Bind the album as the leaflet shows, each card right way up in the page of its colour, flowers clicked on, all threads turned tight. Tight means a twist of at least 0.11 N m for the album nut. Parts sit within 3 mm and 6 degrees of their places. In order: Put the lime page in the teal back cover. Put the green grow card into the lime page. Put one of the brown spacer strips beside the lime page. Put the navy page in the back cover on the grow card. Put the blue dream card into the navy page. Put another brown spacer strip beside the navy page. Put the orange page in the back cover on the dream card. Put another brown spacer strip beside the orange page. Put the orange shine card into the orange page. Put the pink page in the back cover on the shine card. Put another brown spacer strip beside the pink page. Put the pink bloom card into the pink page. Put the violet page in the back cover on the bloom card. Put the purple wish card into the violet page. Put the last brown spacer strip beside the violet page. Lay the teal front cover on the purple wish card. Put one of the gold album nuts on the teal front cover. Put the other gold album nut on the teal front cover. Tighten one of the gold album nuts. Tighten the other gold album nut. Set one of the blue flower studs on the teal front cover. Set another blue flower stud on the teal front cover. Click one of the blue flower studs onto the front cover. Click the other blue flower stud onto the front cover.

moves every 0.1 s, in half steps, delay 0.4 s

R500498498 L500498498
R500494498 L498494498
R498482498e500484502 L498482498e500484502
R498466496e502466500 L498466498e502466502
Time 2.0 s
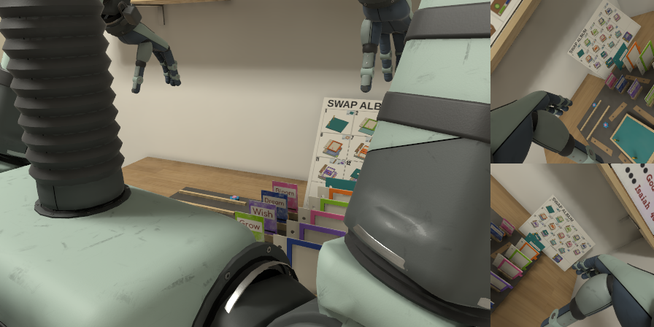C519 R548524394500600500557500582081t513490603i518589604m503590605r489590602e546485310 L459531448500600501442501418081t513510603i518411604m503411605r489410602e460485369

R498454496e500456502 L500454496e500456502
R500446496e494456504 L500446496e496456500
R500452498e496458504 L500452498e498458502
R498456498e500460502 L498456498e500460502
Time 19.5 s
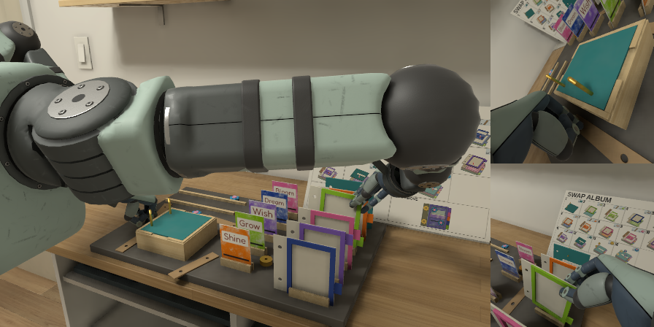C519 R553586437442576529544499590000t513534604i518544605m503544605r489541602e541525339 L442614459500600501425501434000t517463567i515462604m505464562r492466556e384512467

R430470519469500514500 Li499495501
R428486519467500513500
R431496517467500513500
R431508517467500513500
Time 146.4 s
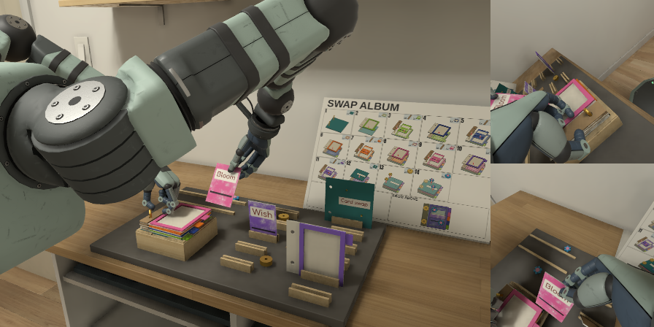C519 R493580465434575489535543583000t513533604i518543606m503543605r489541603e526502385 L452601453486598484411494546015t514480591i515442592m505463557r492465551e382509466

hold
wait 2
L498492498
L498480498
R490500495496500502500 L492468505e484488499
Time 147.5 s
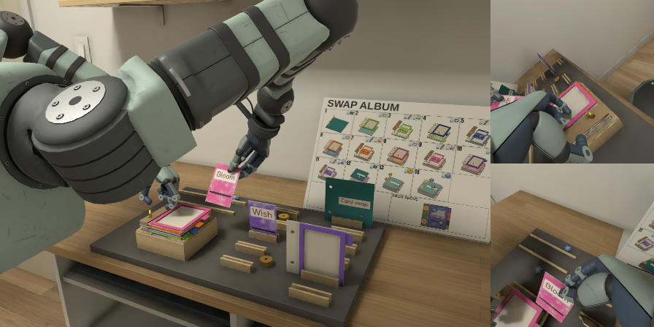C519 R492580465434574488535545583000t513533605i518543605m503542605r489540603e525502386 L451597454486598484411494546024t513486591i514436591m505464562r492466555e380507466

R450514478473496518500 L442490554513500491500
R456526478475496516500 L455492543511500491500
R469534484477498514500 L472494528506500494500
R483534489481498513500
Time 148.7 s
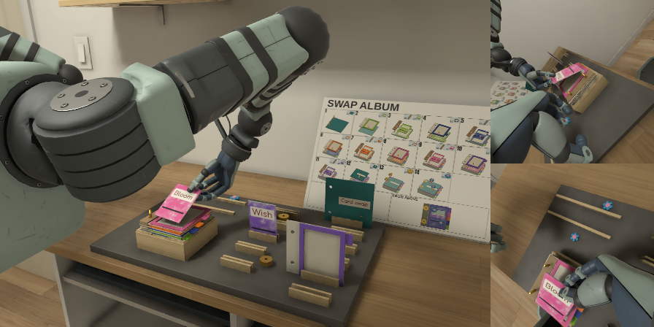C519 R471588455419543459515581556000t513533605i518543605m503542605r489540603e520511398 L431590475500600500411500545024t513486591i514436591m505464562r492466555e358501462

L502498498
hold
R500500498
hold
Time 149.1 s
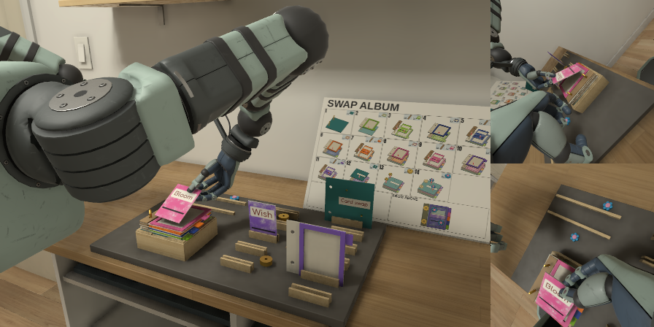C519 R471588456419543459515581556000t513533605i518543605m503542605r489540603e519511398 L431590475500600500411500545024t513486591i514436591m505464562r492466555e358501462

hold
R498504500498498500500
R498508500496494500500
R498510502496494500500
R500508502496494498500
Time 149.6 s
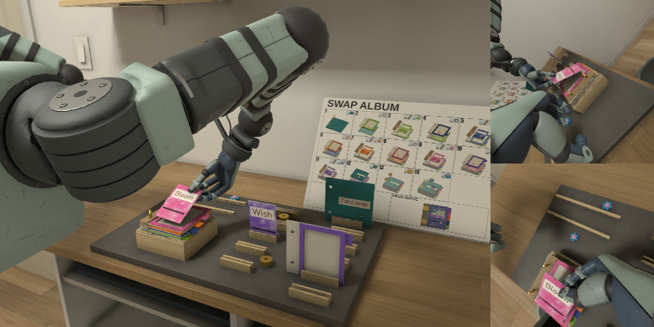C519 R472588455419543459515581556000t513533605i518543605m503542605r489540603e520511398 L432590475500600500411500545024t513486591i514436591m505464562r492466555e358501463

R500508500
R500508498 L500498496
R502506496498500500500
R504502494498500498500
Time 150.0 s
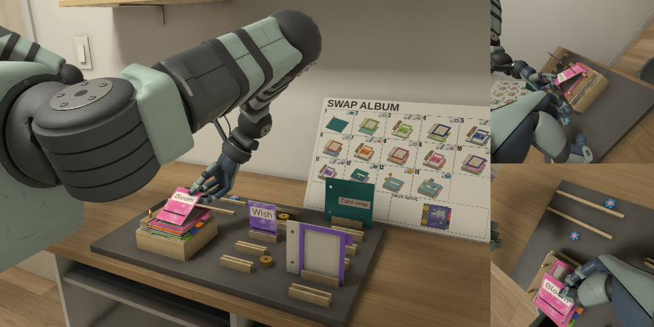C519 R471590456421542455513583555000t513533605i518543605m503542605r489540603e518512401 L432590475500600500411500545024t513486591i514436591m505464562r492466555e358501463

R502500494498500496500
R498500496498500496500
R496504498498500496500
R498508500
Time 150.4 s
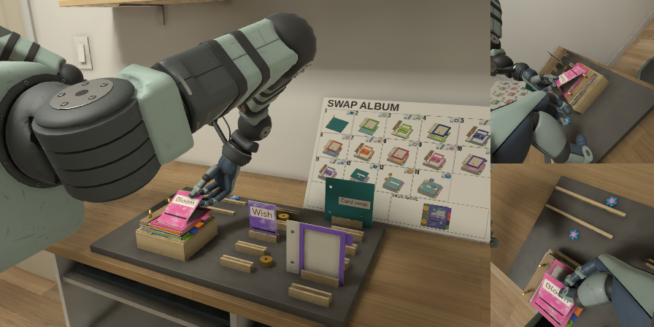C519 R472592456422542454513584553000t513533605i518543605m503542605r489540603e516513402 L432590475500600500411500545024t513486591i514436591m505464562r492466555e358501463

R498508500500500498500
R498508498500500498500
hold
hold
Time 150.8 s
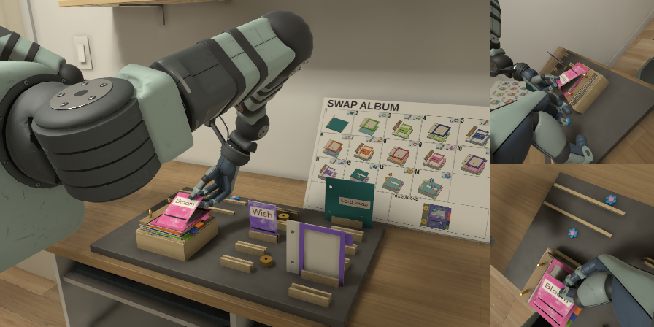C519 R472593456423544453516584552000t513533604i518543605m503542605r490540603e515512403 L432590475500600500411500545024t513486591i514436591m505464562r492466555e358501463

R498500498
hold
hold
hold
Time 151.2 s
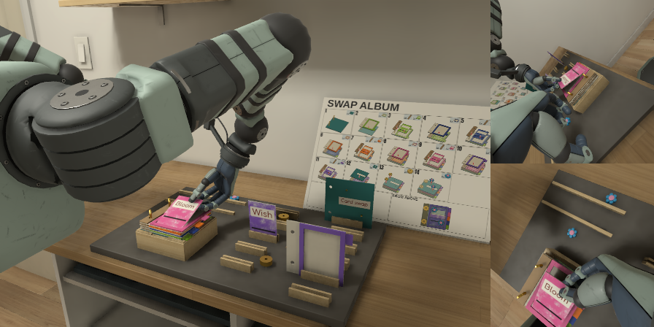C519 R471594456424544453517584552000t513533604i518543606m503542605r490540602e514513404 L432590475500600500411500545024t513486591i514436591m505464562r492466555e358501463

Rt500506498i500496499m500499500
Rt501500500i500499500m500499500r500500501
Rt500499500i500500499m500501500r500501500
Ri500500499
Rt499499500i500501500m500502500r500502499
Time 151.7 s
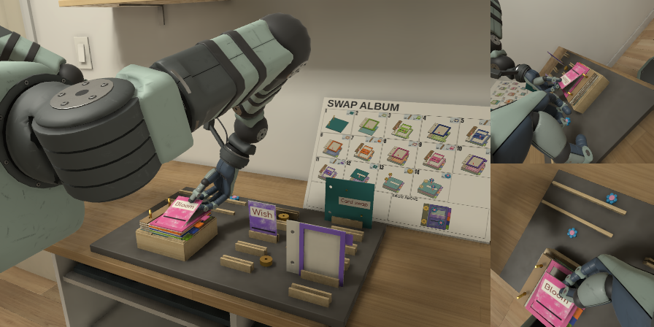C519 R471595456424544453517584552000t513533604i518543606m503542605r490540602e514513404 L432590475500600500411500545024t513486591i514436591m505464562r492466555e358501463

Ri500502500m500502500r500502500
Rt500495500i500505500m500507500r500506500
Rt500494500i500507500m500511500r500510500
Rt500496500m500512501r499510500
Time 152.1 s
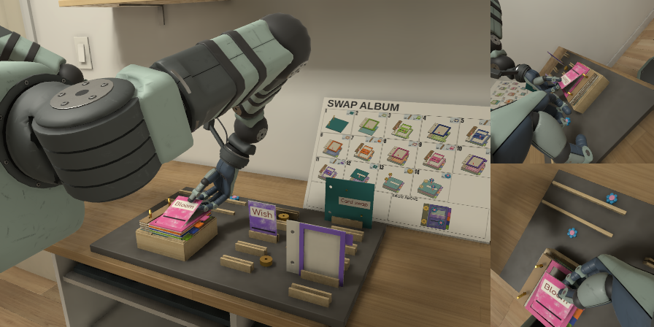C519 R471595456424544453517584552000t513531605i518545605m503543605r490541602e514513404 L432590475500600500411500545024t513486591i514436591m505464562r492466555e358501463

Rt500499500m500512502r500509500
R502506498498500500500m500511502r500510501
Rm500511502r500510501
R506506506m500511503r499510502
R511504517m500511503r499510502
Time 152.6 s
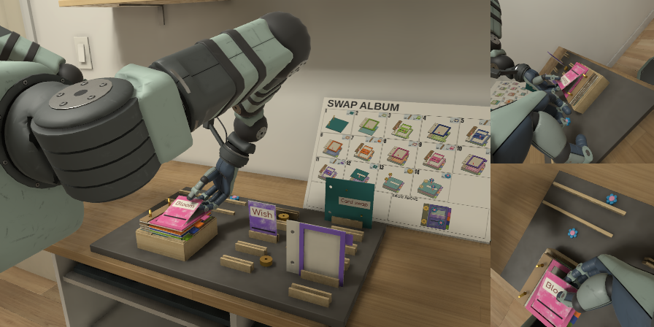C519 R471594456424545453517583553011t513526605i518551606m503548603r490546601e514513404 L432590474500600500411500545024t513486591i514436591m505464562r492466555e358501463

R516500525r499510503
R520496532m499509503r499510503
R529484518504502500500m499501501
R543460489512502499500m500494500r500501500
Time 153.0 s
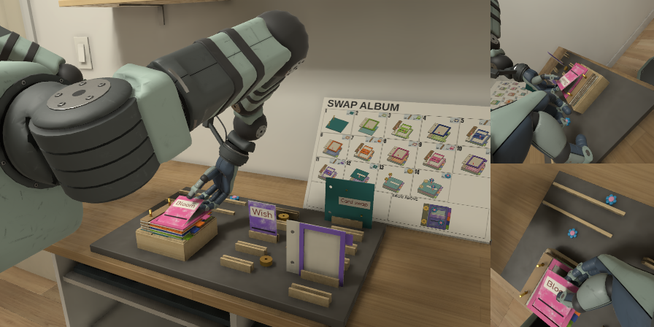C519 R471593456424545453517584552013t513526605i518553606m504551603r490550600e513513404 L432590474500600500411500545024t513486591i514436591m505464562r492466555e358501463

R561450461520504498500m500492499r500494499
R575460440529506494500 L500496494502500500500
R582472430531508494500m500497499r500495499e577476392
R582476430531508494500
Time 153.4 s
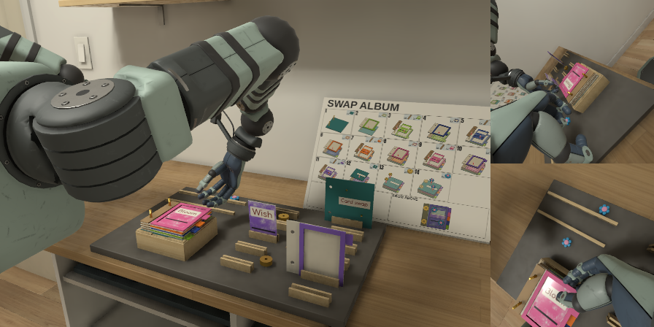C519 R476592462424545454518583552017t513527605i518553606m503560607r489559603e511513406 L432590475500600500411500545024t513486591i514436591m505464562r492466555e358501463

R581478432533506493500
R582478430533506493500
R582478430531506494500
R582478430531508494500
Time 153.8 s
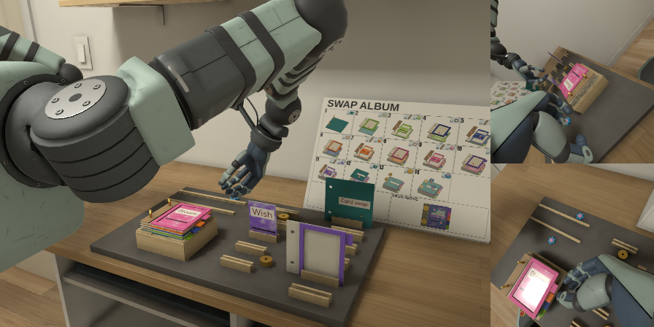C519 R491584452424556467523571567013t513526605i518553606m503553606r489554602e526505386 L432589475500600501411499545024t513486591i514436591m505464562r492466555e358501462

R582480430531508494500
R580482430531506494500
R580492430531506492500e501592384
R580508432531506492500e494624399
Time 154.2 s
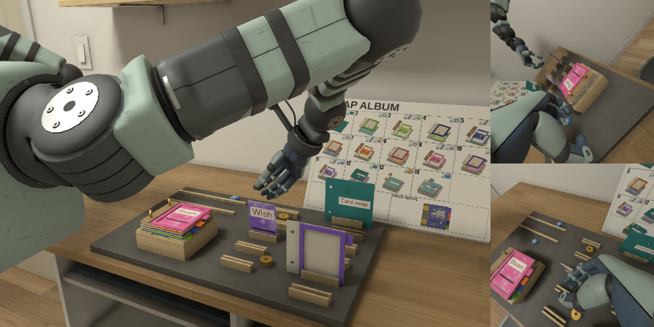C519 R510579437426565486530551580013t513527605i518553606m503552605r489553602e536505358 L432590475500600501411499545024t513486591i514436591m505464562r492466555e358501463

R577522434531506494500e480634422
R575534434531508494500e471618440
R561540443529508494500
R533538460525506494500
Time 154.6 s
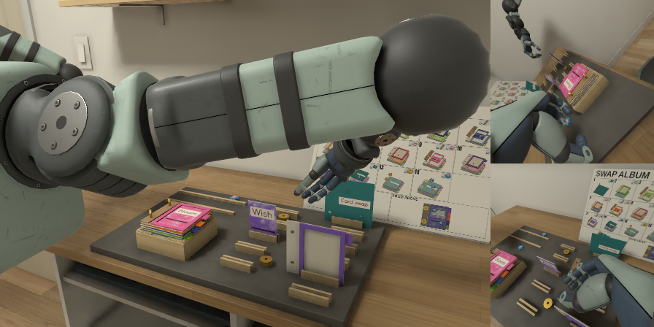C519 R529576422429570507537529588013t513527605i518553606m503552605r489553602e538519330 L432590475500600501411499545024t513486591i514436591m505464562r492466555e358501463

R512524481516504495500
R502510494
hold
hold
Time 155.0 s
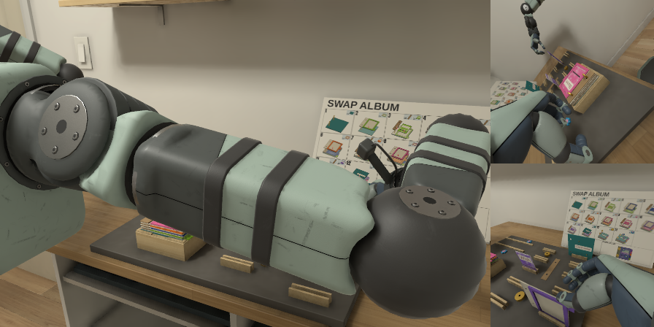C519 R545583409433569527543506590013t513527605i518553606m503552605r489553602e532545315 L432590475500600501411499545024t513486591i514436591m505464562r492466555e358501462

hold
hold
R496496498
R494496500
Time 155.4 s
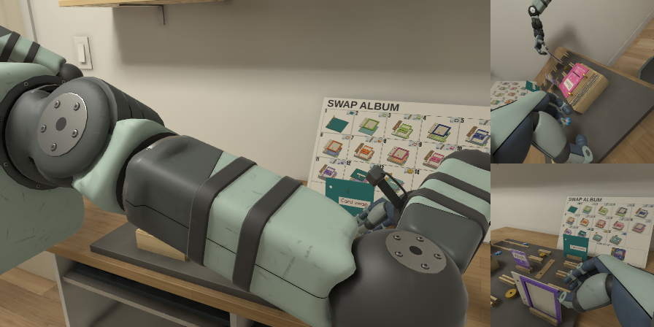C519 R547587407435568534545499589013t513527605i518553606m503552605r489553602e530550313 L432590475500600501411499545024t513486591i514436591m505464562r492466555e358501463

R494496500
hold
hold
hold
Rt500499500i500502500
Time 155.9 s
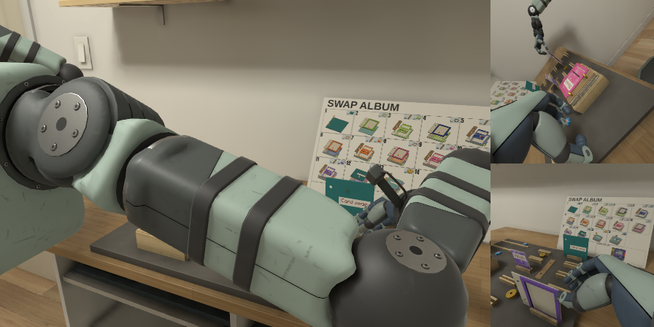C519 R547587407435568533545499589013t513527605i518553606m503552605r489553602e529550313 L432590475500600501411499545024t513486591i514436591m505464562r492466555e358501463

Rt499491501i499511501m500494495r501496498
Rt499478501i497524501m501485480r501485487
Rt500469500i496531499m502484466r502479469
Rt501472497i496525496m501492466r502487464
Rr501497469
Rt500492498m500501491r500501486
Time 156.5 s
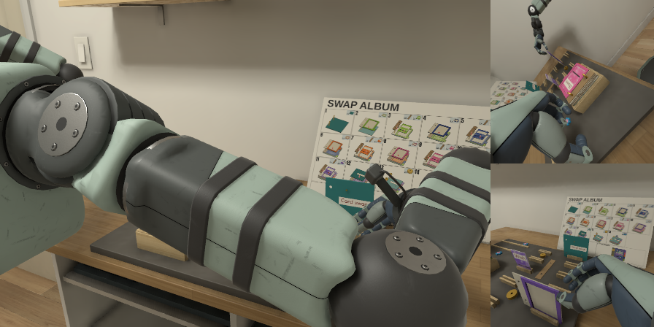C519 R547586407435568533545499589016t513525605i518556606m503551604r489552601e529550313 L432590475500600501411499545024t513486591i514436591m505464562r492466555e358501462

Rm500500497r500499495
Rr500500497
hold
hold
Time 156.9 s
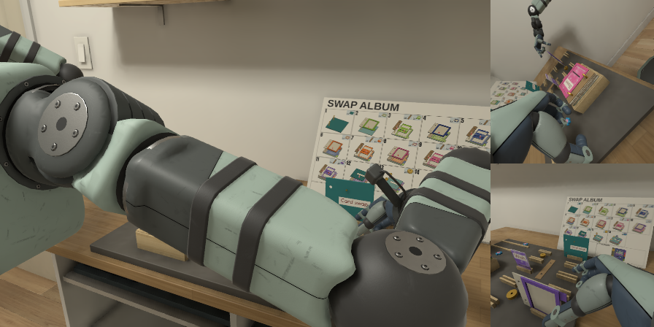C519 R547586407435568533545499589056t513492604i513585605m505536566r492533563e529550313 L432590475500600501411499545024t513486591i514436591m505464562r492466555e358501462

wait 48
Rm500500503r500500501
Ri502504499m500503518r500499511
Ri504504499m499521535r499508532
Ri504503499m498542536r498538544
Rm499549523r498552534
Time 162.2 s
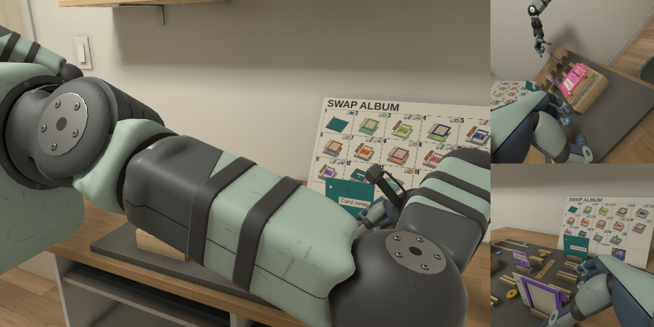C519 R547586407435568533545499589059t512489603i513585605m505536563r492533556e529550313 L432590475500600501411499545024t513486591i514436591m505464562r492466555e358501462

Rm500532507r499545514
Rm500517500r500523500
Rr500511498
hold
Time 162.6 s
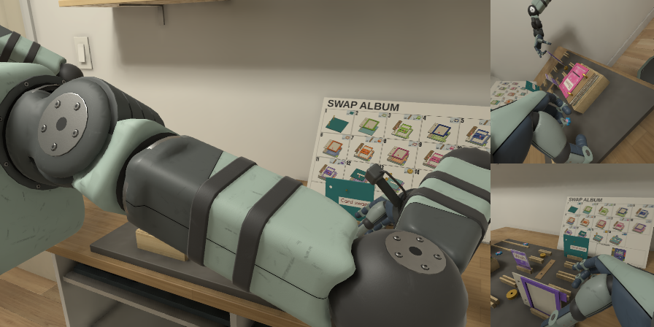C519 R547586407435568533545499589074t512489603i517588605m503564602r490553597e529550313 L432590475500600501411499545024t513486591i514436591m505464562r492466555e358501462

hold
hold
hold
hold
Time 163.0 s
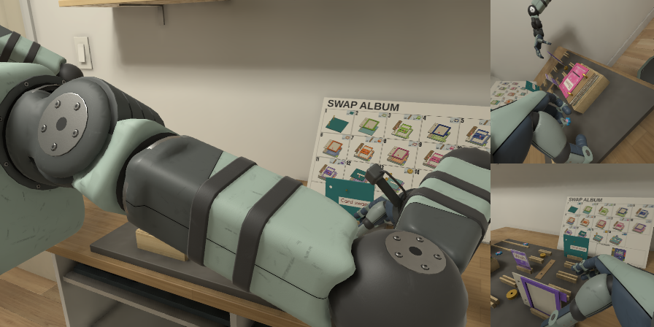C519 R547586407435568533545499589081t512489603i517586605m503589605r490588602e529550313 L432590475500600501411499545024t513486591i514436591m505464562r492466555e358501462

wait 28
R494500500t500507501i500499500m500496500r500497500 L527506492496500502500
R492504501t500511501i500496500m500493500r500493500 L557514486492500503500
R494506502t500513501i500493500m500490501r500491500 L577518484488500505500e575530520
R494506502t500511500i501494499m500489500r500490500 L588520481487500507500e583536516
R492504501t500511500m500489500r500489500 L590520479487500507500
R492502501t500511500i500495499m500489500r500489500 L592520479486500505500
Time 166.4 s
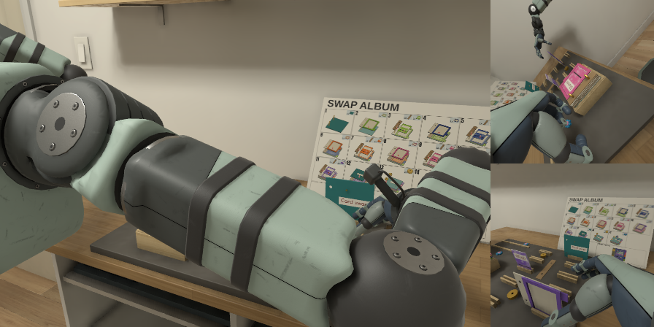C519 R546587407435568533545499589080t513493604i517583606m503587605r490588602e529550313 L436591473499600499411499545024t513486591i514436591m505464562r492466555e361502463

R490502501t500512500i500493500m500489500r500489500 L592520479486500505500
R490504501t500512500i500490500m500489500r500489500 L586522479488500505500
R492504501t500510500i500489500m500489500r500489500 L564524479490500505500
R492504501t500509500i500489500m500489500r500489500 L538526481492500503500
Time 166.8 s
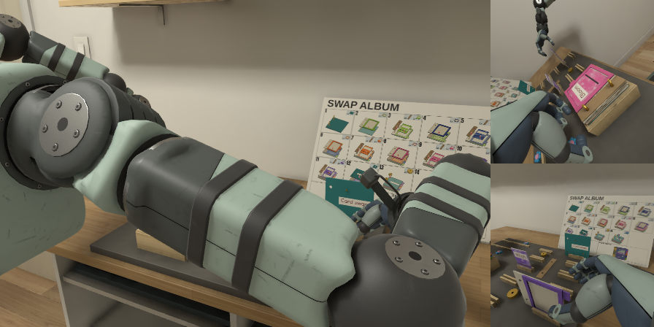C519 R545588408435568533545499589055t513507604i518575606m503574605r490575602e529551312 L456595469493599489411499546024t513486591i514436591m505464562r492466555e379509466

R490502501t500502500i500489500r500490500 L515516489496498502500
R490502501t500503500i500494500m500495500r500495500
R492502501t500503500i500494500m500496500r500496500 L496498500500500500500
R492504501t500502500i500498500m500499500
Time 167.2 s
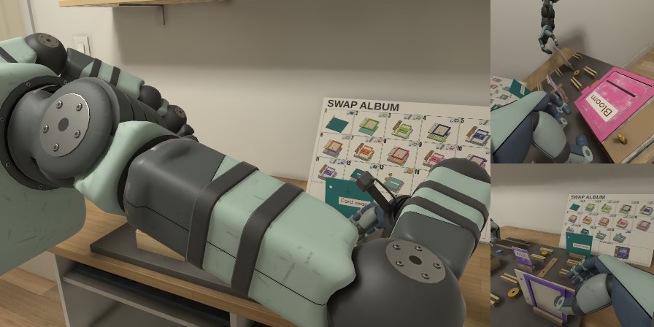C519 R544590409435568533545499589029t513521605i518564606m503560605r490561602e529552312 L473601464488597479411499546024t513486591i514436591m505464562r492466555e397518465

R494504500t500504499i500495499m500498499
R494502500t500501500i500498500m500499500
R492502501t500503499i500497499m500499500
R492502501t501507498i500496499m500498500
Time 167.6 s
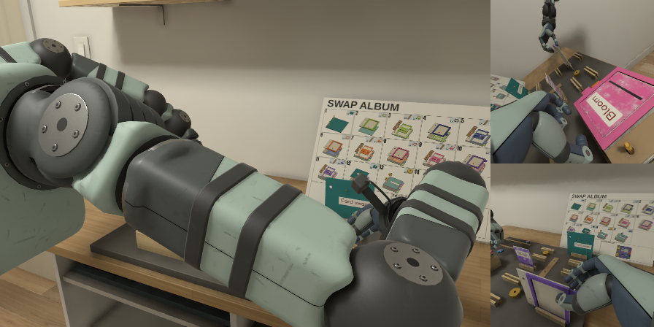C519 R542591409435568533545499589017t513525605i518555606m503553605r490553602e529552312 L474602463488597478411499545024t513486591i514436591m505464562r492466555e400521464

R492502501t500500501i500501500m501500500
R492502501t500498501m500501500
R494502500m500501500
Ri500501500
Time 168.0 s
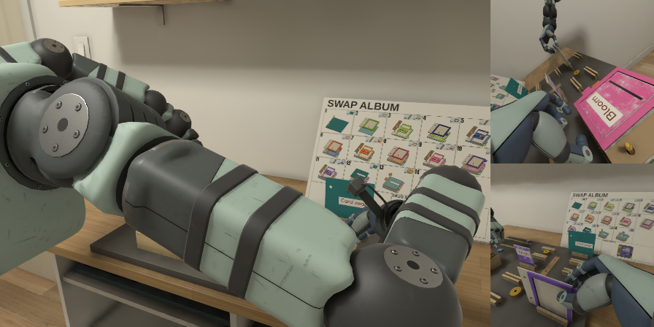C519 R542592410435568533545499589012t513527604i518551605m503552605r490552602e528553312 L474602463488597478411499545024t513486591i514436591m505464562r492466555e400521464

hold
hold
hold
hold
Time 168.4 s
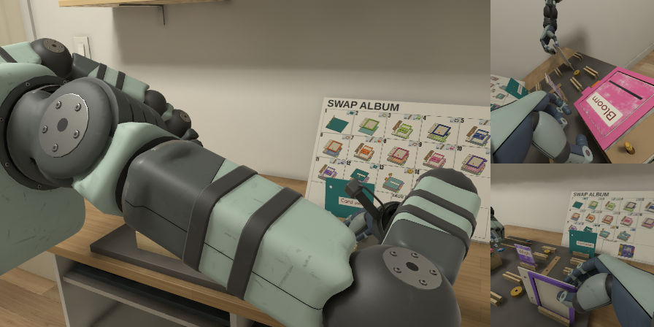C519 R541593410435568533545499589013t513527605i518552605m503552605r490552602e528553312 L474602463488597478411499545024t513486591i514436591m505464562r492466555e400521464

L494500500
hold
hold
hold
Rt500504500i500497500m500497500r500496500 L492502493
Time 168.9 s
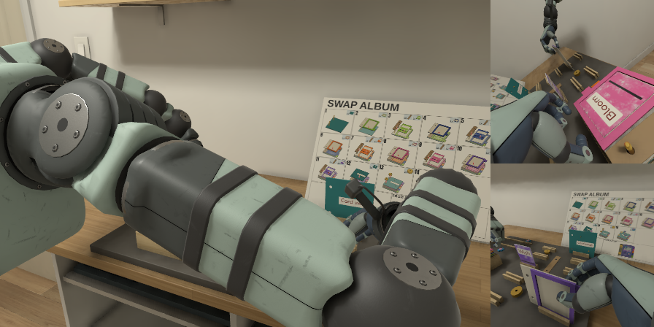C519 R541593410435568533545499589013t513527605i518552605m503552605r490552602e528553312 L474602463488597478411499545024t513486591i514436591m505464562r492466555e400521464

Rt500505500i500496500m500495500r500495500 L491504487500500498500
Rt500505500i500496500r500495500 L491502487
Rt500505500i500495500m500495500r500495500 L493500489
Rt500505500i500495500m500495500r500495500
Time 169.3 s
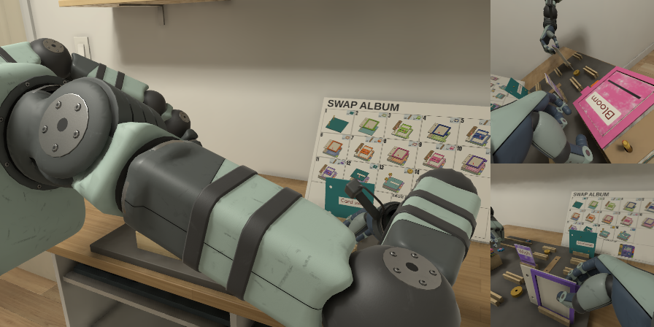C519 R541593410435568533545499589013t513527605i518552605m503552605r490552602e528553312 L473602464488597478411499545024t513486591i514436591m505464562r492466555e400521464

Rt500505500i500495500m500495500r500495500 L498498498
Rt500502499i500497500m500500499r500498500 L500496502
Rt500507497i500498499m500499499r500498499 L498492506
R496498498500498500500t501513495i499496498r500497499 L485484513502500498500
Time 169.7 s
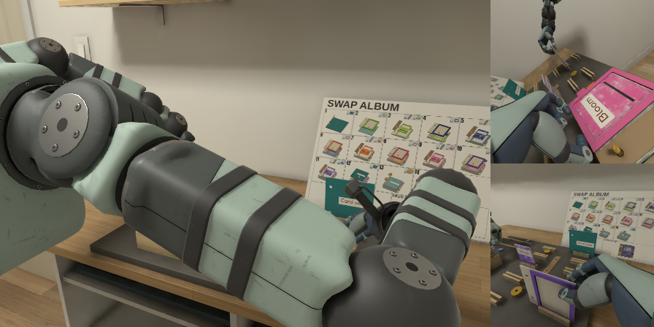C519 R541593410435568533545499589003t513532605i518548605m503547605r490547602e528553312 L472603461489597478411500545024t513486591i514436591m505464562r492466555e398520465

Rt501515494i499495497m500497498 L466478519506500496500
Rt501513495i499494497r501497499 L436474521510500495500
R496494500t501513495i500493497m500496498r501496498 L412472521513500493500
R496470500 L404472521515500491500e409462507
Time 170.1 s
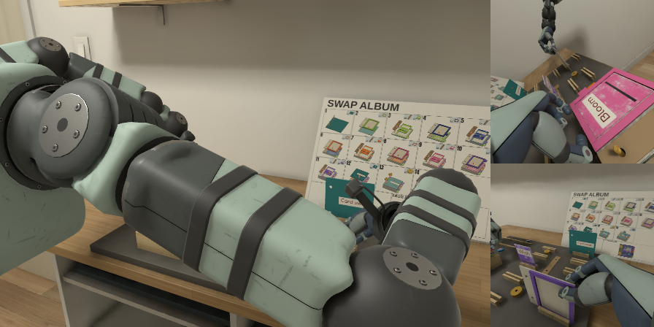C519 R541593410435568533545499589000t513533605i518545606m503545605r489544603e528553312 L472602462489597478411500545024t513486591i514436591m505464562r492466555e398520465

R496442500 L404474521515500493500e406468501
R488420503500500498500 L404474523515500493500e410466491
R479406508 L406474521515500493500e415468485
R467414517492502503500 L420476518512502495500
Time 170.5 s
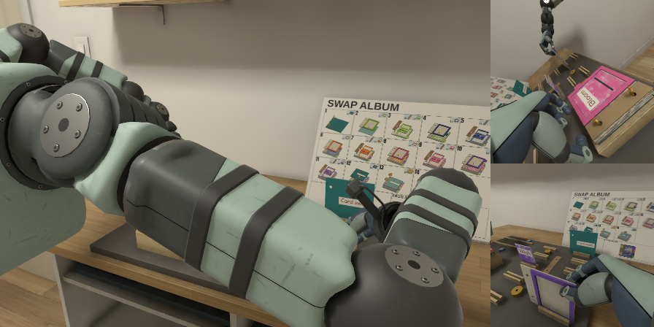C519 R541593410434568533544499590000t513535604i517545605m503545605r489544603e528553312 L460597467492599485411500545024t513486591i514436591m505464562r492466555e386512466

R456434529481502509500 L439482513510502497500
R447468536475500512500 L467492507504500498500
R443498540471500514500 L490498503
R443512542467502515500 L498500500500500500500
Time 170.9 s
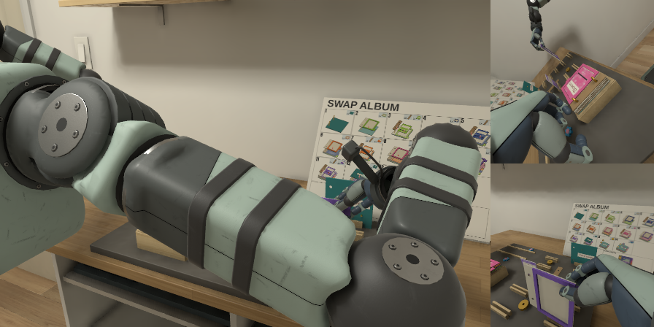C519 R538576411435568533544498590000t513535604i518545605m503544604r489542602e529550312 L439592472498600496411500545024t513486591i514436591m505464562r492466555e365504465

R443512540467502515500e521400570
R441512540467502513500
R439512539467502513500
R441510540469502514500
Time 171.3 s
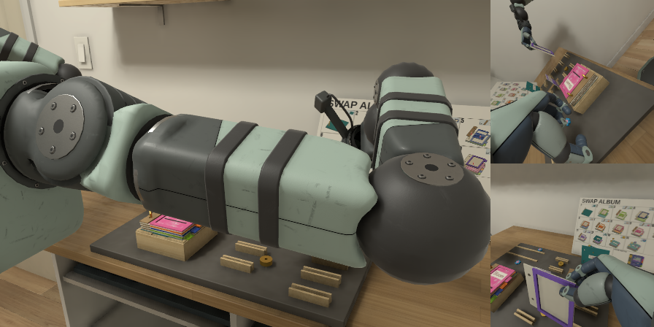C519 R527569419430568521544518588000t513535604i518545605m503544604r489542602e536535320 L432589475500600500411500546024t513486591i514436591m505464562r492466555e357502463

R443510540469502516500t500513495m501498499r500499500
R443512540467502515500
R443512540467502513500
R443512540469502514500
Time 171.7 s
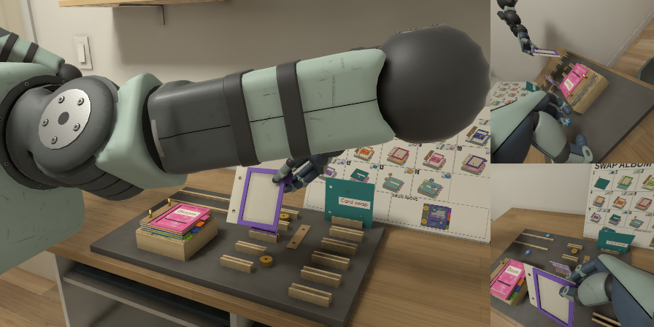C519 R515572427423563505541545579000t513535604i518545605m503544604r489542602e539515336 L432589474500600501411500546024t513486591i514436591m505464562r492466555e357502463

R443514540469502514500r501497499
R443518538467502513500
R445522538467502513500
R447528536469502514500
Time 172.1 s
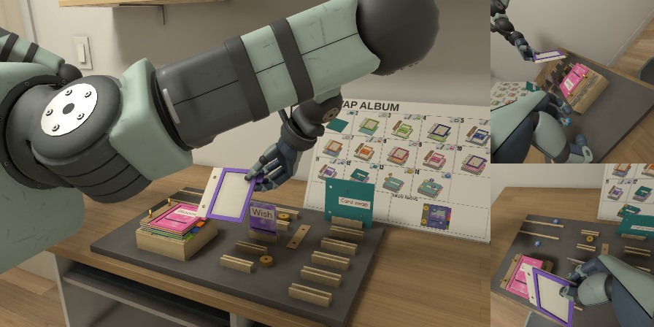C519 R502574436416553491536568564000t513535604i518545605m504544605r489543602e537506358 L432590475500600501411500546024t513486591i514436591m505464562r492466555e357502463

R447532534469502514500
R449534534469502514500
R453536532469502514500
R466534521473502512500
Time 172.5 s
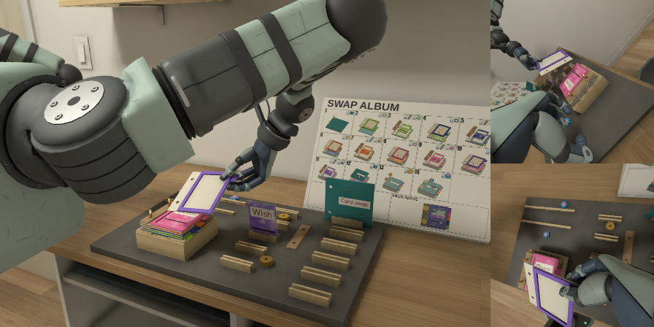C519 R489578445411540480528585544000t513535604i518545605m504544605r490542602e531506378 L431590475500600501411500546024t513486591i514436591m505464562r492466555e357502463

R479532510479502510500
R492518501
R498504498498500502500
hold
